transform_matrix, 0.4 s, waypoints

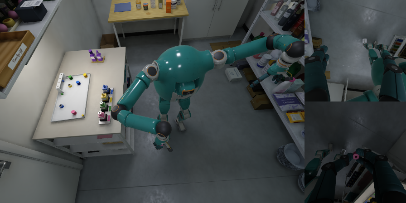R 467 -266 1021, 2 -4 -100, 34 -94 5, 5, tips 0 -12 146, 12 10 147, -12 9 147. L 309 388 1193, 0 -1 -100, 0 -100 1, 126, tips 0 75 145, 12 -74 147, -12 -74 147. Base. Camera 683 -328 1874, -52 7 -85, 22 97 -5
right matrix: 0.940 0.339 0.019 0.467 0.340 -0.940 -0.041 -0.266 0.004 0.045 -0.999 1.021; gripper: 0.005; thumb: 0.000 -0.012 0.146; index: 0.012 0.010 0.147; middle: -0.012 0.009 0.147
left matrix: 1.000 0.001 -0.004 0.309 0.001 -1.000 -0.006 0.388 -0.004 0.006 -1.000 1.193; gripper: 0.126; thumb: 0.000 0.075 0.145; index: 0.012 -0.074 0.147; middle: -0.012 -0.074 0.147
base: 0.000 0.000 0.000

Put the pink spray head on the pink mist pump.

right matrix: 0.940 0.339 0.020 0.467 0.340 -0.939 -0.042 -0.266 0.004 0.046 -0.999 1.022; gripper: 0.000; thumb: 0.000 -0.007 0.144; index: 0.012 0.005 0.144; middle: -0.012 0.005 0.145
left matrix: 1.000 0.001 -0.001 0.308 0.001 -1.000 -0.005 0.388 -0.001 0.005 -1.000 1.193
base: -0.038 -0.065 -0.177
